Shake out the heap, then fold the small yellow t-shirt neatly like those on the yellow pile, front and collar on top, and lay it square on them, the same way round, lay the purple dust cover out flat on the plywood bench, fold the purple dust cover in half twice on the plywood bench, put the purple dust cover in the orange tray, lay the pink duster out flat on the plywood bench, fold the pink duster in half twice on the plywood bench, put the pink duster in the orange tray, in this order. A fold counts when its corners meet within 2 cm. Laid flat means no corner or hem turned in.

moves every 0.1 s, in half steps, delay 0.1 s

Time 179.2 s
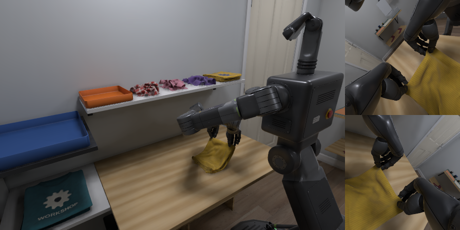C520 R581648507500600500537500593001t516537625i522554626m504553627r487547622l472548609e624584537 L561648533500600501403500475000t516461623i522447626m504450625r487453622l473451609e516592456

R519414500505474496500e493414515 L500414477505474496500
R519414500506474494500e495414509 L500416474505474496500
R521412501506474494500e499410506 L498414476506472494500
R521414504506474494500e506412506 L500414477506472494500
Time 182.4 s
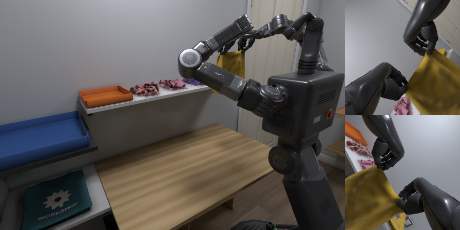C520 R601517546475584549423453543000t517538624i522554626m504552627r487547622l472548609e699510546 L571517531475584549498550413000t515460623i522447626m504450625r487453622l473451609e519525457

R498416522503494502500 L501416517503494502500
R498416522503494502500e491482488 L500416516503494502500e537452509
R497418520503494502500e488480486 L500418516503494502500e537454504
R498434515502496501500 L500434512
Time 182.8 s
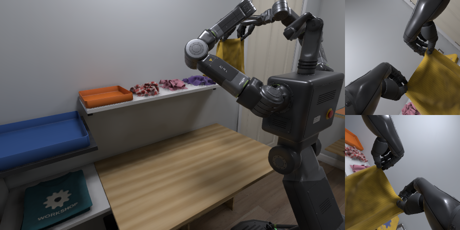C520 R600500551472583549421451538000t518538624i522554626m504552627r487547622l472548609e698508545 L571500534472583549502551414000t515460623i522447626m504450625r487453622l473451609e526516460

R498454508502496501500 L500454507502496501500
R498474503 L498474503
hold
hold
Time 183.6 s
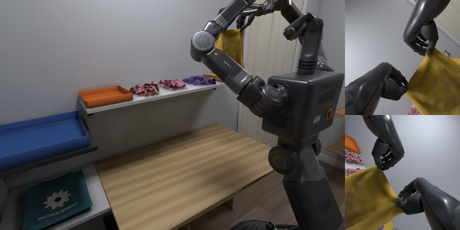C520 R599490554471582549421451536000t518538624i522554626m504552627r487547622l472548609e695505543 L571490537470582549504552415000t515460623i522447626m504450625r487453622l473451609e531510461

R500498496 L500498496
hold
hold
hold
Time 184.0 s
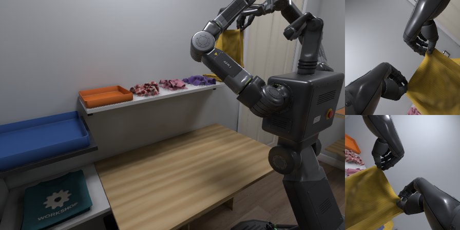C520 R599490553471582549421450536000t518538624i522554626m504552627r487547622l472548609e695505543 L571490537470582549504552415000t515460623i522447626m504450625r487453622l473451609e531510461

hold
hold
hold
hold
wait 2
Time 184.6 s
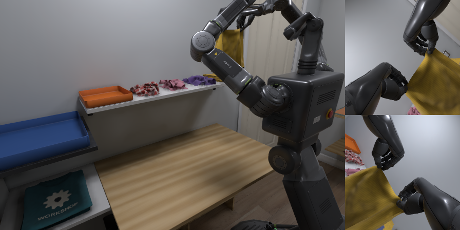C520 R599490553471582549421450536000t518538624i522554626m504552627r487547622l472548609e695505543 L571490537470582549504552415000t515460623i522447626m504450625r487453622l473451609e531510461

hold
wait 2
B501498500
B504490500
L501498498 B509478500
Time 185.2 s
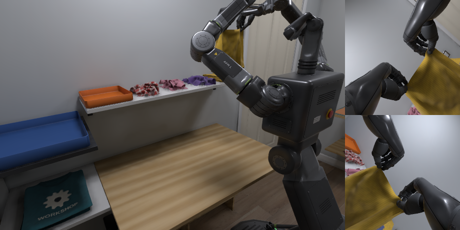C520 R599490553471582549421451536000t518538624i522554626m504552627r487547622l472548609e695505543 L571490537470582549504552415000t515460623i522447626m504450625r487453622l473451609e531510461

B515465500
B519455499
B521447499
B522445500
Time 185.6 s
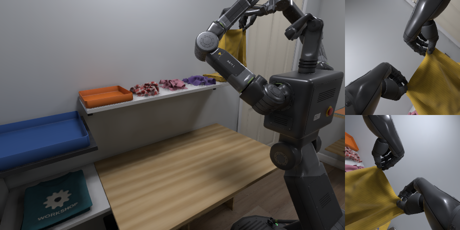C520 R607490563471582549421450535000t518538624i522554626m504552627r487547622l472548609e704505555 L579490546470582549504553415000t515460623i522447626m504450625r487453622l473451609e540510473

B522448500
B519453500
B515463500
B510475500
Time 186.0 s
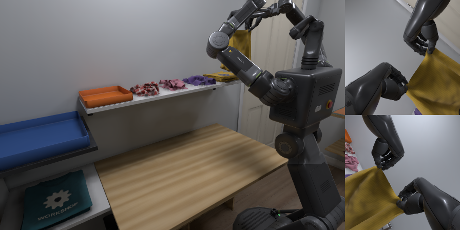C520 R623490586470582549421450536000t518538624i522554626m504552627r487547622l472548609e718505573 L595490569470582549503552415000t515460623i522447626m504450625r487453622l473451609e554510492

B505488499
hold
hold
hold
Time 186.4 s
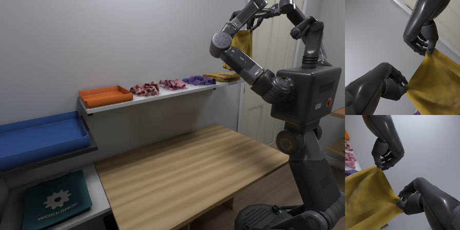C520 R627490590471582549421450536000t518538624i522554626m504552627r487547622l472548609e722504579 L598490573470582549503552415000t515460623i522447626m504450625r487453622l473451609e557510497

hold
hold
L506500506500500500500
hold
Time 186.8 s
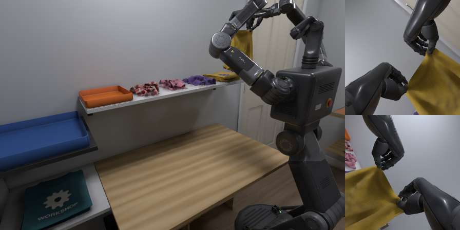C520 R626490589471582549421451536000t518538624i522554626m504552627r487547622l472548609e722505579 L598490572470582549503552415000t515460623i522447626m504450625r487453622l473451609e558510497

L499498495
hold
hold
R493496507502500501500 L493496507502500501500
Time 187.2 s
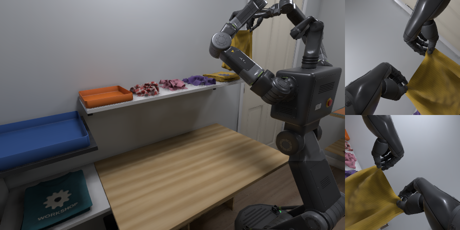C520 R627490590471582549421450536000t518538624i522554626m504552627r487547622l472548609e722505579 L598490573470582549503552415000t515460623i522447626m504450625r487453622l473451609e558510498

R488494520503500502500 L486494519503500502500
R476494535503500502500 L477494533503500502500
R470492542505500503500 L470492542505500503500
R466492545507500504500 L467492546505500503500
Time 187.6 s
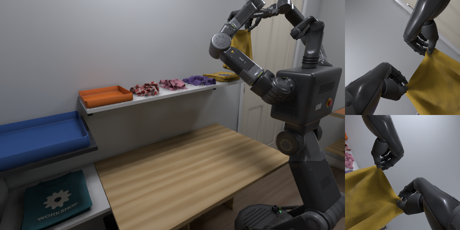C520 R624489593470581550421449535000t518538624i522554626m504552627r487547622l472548609e720506580 L595489576469581550503554416000t515460623i522447626m504450625r487453622l473451609e558511498

R467492543507500504500 L467492543507500504500
R468492544507500504500 L470492542508500502500
R471492543507498504500e480504506 L470492542508500502500
R471494543508498502500 L471494543507500504500
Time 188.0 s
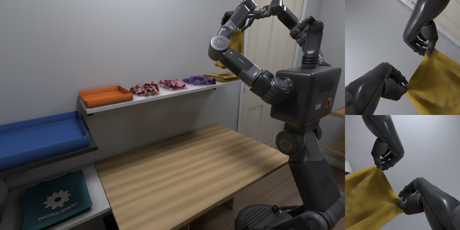C520 R617488603468578554423446533000t518538624i522554626m504552627r487547622l472548609e715507582 L588488586468578553502557418000t515460623i522447626m504450625r487453622l473451609e558514502

R471494543507500504500 L471494543507500504500
R472498546507500504500 L472496546507500504500
R472498546507500504500 L470496545507500504500e503508511
R472498546509500505500 L472500546507500504500
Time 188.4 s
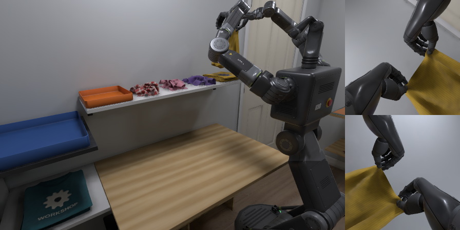C520 R610487613466575557423443530000t518538624i522554626m504552627r487547622l472548609e710508584 L582487596466575557500560420000t515460623i522447626m504450625r487453622l473451609e558516505

R473498544509500505500 L471498543510500504500
R473498544509500505500 L473500544509500505500
R472498546507500504500 L473498544509500505500
R472500546507500504500e474508505 L472500546507500504500
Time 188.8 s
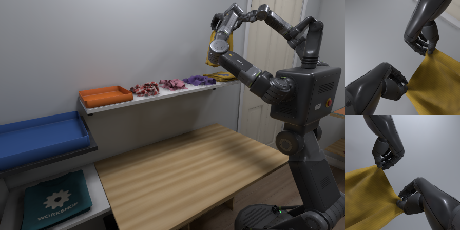C520 R604487623464571560425439527000t518538624i522554626m504552627r487547622l472548609e705511585 L576487606464571560499564423000t515460623i522447626m504450625r487453622l473451609e559518508

R473500544509500505500e475508503 L471500543507500504500
R473500544509500505500e472510504 L473500544509500505500
R474500543507500504500 L474500543510500504500
R479498534507500504500 L478498536507500504500
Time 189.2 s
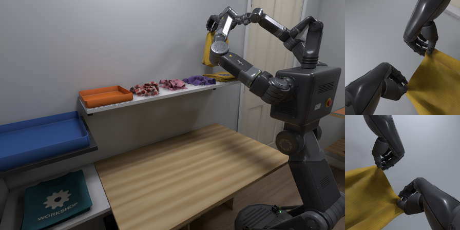C520 R598488633462567564427436524000t518539624i522554626m504552627r487547622l472548609e700513586 L570488616462567563497567426000t515460623i522447626m504450625r487453622l473451609e561520512

R484498523 L485500524505500503500
R494498510 L492498509
hold
R503496495502500501500
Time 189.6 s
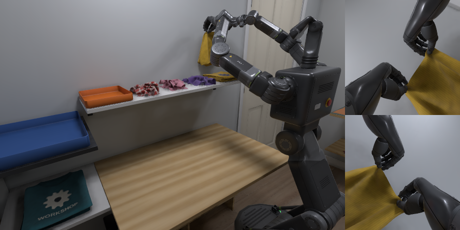C520 R594488640461565565428434522000t518539624i522554626m504552627r487547622l472548609e695514587 L566488623460564565495570429000t515460623i522447626m504450625r487453622l473451609e563522515

hold
hold
hold
hold
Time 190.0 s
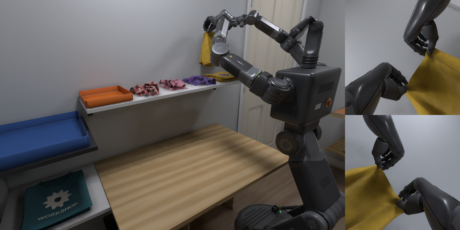C520 R595488639461564566428434522000t518539624i522554626m504552627r487547622l472548609e695514587 L566488622460564566495570429000t515460623i522447626m504450625r487453622l473451609e563522515

hold
R480516530 L481516531
R466538556 L466538556
R480566532 L480566532e485534509
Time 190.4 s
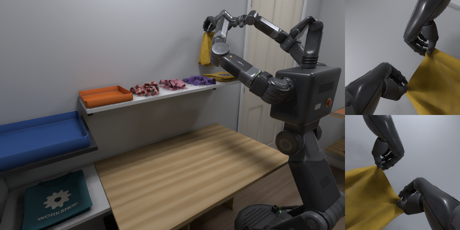C520 R594488641461564566428434522000t518539624i522554626m504553627r487547622l472548609e694515587 L565488624460564566495570429000t515460623i522447626m504450625r487453622l473451609e563522516

R512576480 L512576480
R536578440e590524529 L535578439
R550584418 L550582418
R557594406 L556594405
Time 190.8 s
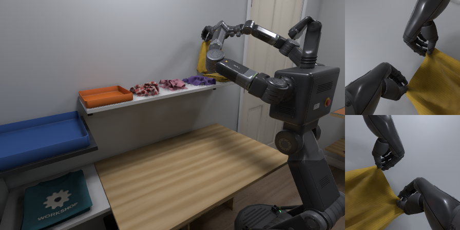C520 R593504642461564566428434522000t518539624i522554626m504552627r487547622l472548609e700521592 L565504625460564566495570429000t515460623i522447626m504450625r487453622l473451609e556531514

R559608403 L558608402e446554451
R557614403 L557614403e453550450
R554610411 L555608410
R551602416e545536507 L552602415
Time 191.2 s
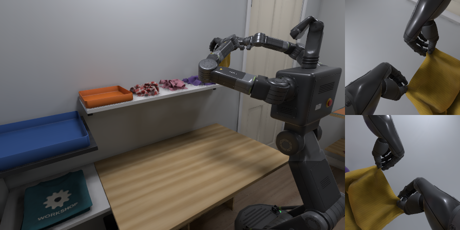C520 R605525622460563566429433521000t518539624i522554626m504552627r487547622l472548609e717530596 L576525606460563567495571430000t515460623i522447626m504450625r487453622l473451609e544542503

R546588425e533530504 L546590425
R538574434e523526505 L538576434
R528560449e514520504 L530558448
R522542464 L521542461
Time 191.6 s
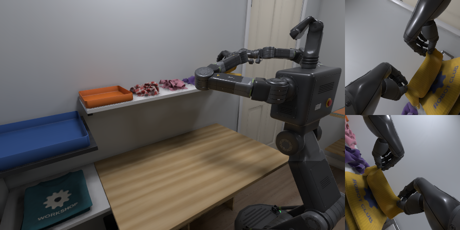C520 R614544607460564566429433521000t518539624i522554626m504552627r487547622l472548609e725537597 L586544590460564566495571429000t515460623i522447626m504450625r487453622l473451609e540550498

R515528476 L514528473
R507512488
hold
R502498497
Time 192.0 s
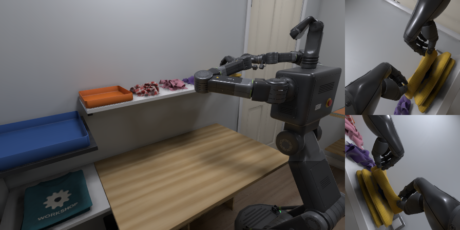C520 R617550602461564566428434522000t518539624i522554626m504552627r487547622l472548609e726539597 L589550585460564566495570429000t515460623i522447626m504450625r487453622l473451609e539553497

L502498497
L502498497
hold
R502500497 L502500497
R504504493502500501500 L504504493
R506508490 L506508490502500501500
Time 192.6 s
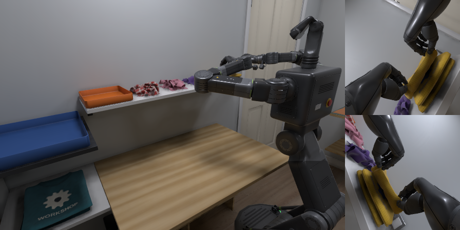C520 R617550602461564566428434522000t518539624i522554626m504552627r487547622l472548609e727539597 L589550585460564566495570429000t515460623i522447626m504450625r487453622l473451609e539553498

R508512486502500504500 L508512486503500502500
R509514485504500505500 L510516483505500503500
R509516482505500503500 L511516481505500503500
R509516482505500503500 L511516481505500503500
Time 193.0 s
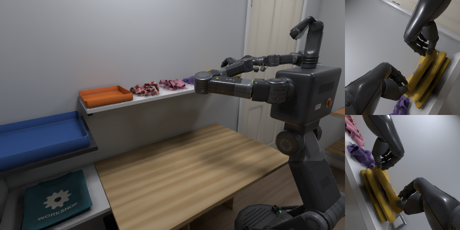C520 R619553600459562567430432520000t518539624i522554626m504552627r487547622l472548609e727541598 L590553583460562567494571430000t515460623i522447626m504450625r487453622l473451609e539555498

R510516480505500503500 L509514482505500503500
R511512481505500503500 L510514483505500503500
R509508485505500503500 L508510486505500503500
R506506490 L506504490
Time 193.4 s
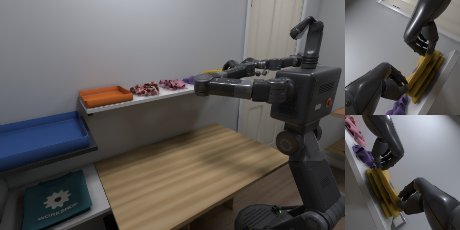C520 R620556597458559569431430518000t518539624i522554626m504552627r487547622l472548609e727544598 L592556580458559569493574433000t515460623i522447626m504450625r487453622l473451609e539558498

hold
L502500497
hold
hold
hold
